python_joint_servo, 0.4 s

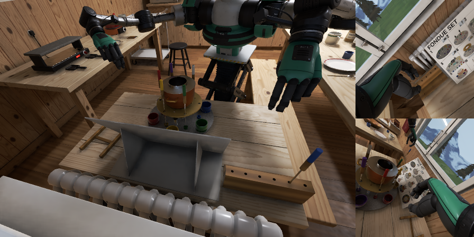R joints 97 40 -62 50 118 -83 -64, 656 -229 994, 6 24 -97, 26 93 25, 22, tips 15 28 124, 23 65 126, 6 65 125, -10 41 66, -22 39 59. L joints 117 64 -91 87 76 -72 35, 627 366 1002, -2 0 -100, -99 -17 2, 23, tips 15 -28 125, 24 -66 126, 6 -66 126, -10 -40 66, -21 -39 59. Torso joints 177. Base. Camera 1034 368 1261, -58 -47 -67, -58 81 -7
right.servo_j([1.688, 0.690, -1.087, 0.870, 2.055, -1.457, -1.116])
right.gripper.move(0.022)
right.move_thumb(0.015, 0.028, 0.124)
right.move_index(0.023, 0.065, 0.126)
right.move_middle(0.006, 0.065, 0.125)
right.move_ring(-0.010, 0.041, 0.066)
right.move_little(-0.022, 0.039, 0.059)
left.servo_j([2.038, 1.109, -1.592, 1.527, 1.321, -1.262, 0.616])
left.gripper.move(0.023)
left.move_thumb(0.015, -0.028, 0.125)
left.move_index(0.024, -0.066, 0.126)
left.move_middle(0.006, -0.066, 0.126)
left.move_ring(-0.010, -0.040, 0.066)
left.move_little(-0.021, -0.039, 0.059)
torso.move(0.177)
base.move(0.000, 0.000, 0.000)

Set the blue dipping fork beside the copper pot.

right.servo_j([1.685, 0.690, -1.087, 0.869, 2.055, -1.457, -1.118])
right.move_thumb(0.015, 0.029, 0.125)
right.move_little(-0.021, 0.039, 0.060)
left.servo_j([2.003, 0.975, -1.602, 1.078, 1.341, -1.194, 0.449])
left.move_thumb(0.015, -0.028, 0.124)
left.move_ring(-0.010, -0.040, 0.065)
left.move_little(-0.022, -0.039, 0.059)
